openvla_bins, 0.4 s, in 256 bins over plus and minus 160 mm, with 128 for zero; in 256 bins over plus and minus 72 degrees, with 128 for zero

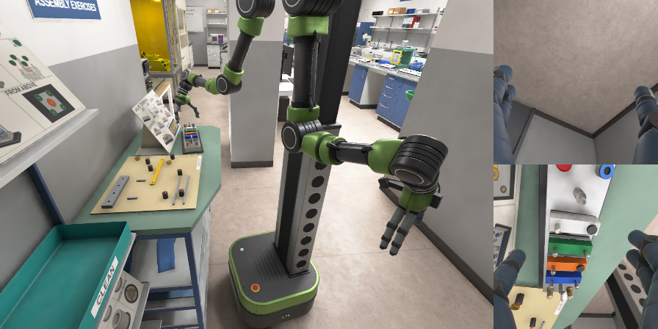R -367 -288 1496, 17 89 42, 85 -34 39, 113, tips 0 -66 146, 12 64 147, -12 64 147. L 391 168 596, 4 88 47, 81 -30 50, 126, tips 0 75 145, 12 -74 147, -12 -74 147. Base. Camera 649, 2 -86 -51

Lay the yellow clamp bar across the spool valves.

124 138 102 129 87 106 165 128 139 128 128 116 128 128 117 128 128 128 128 128 128 128 255 128 128 128 128 128 128 128 128 128 128 128 128
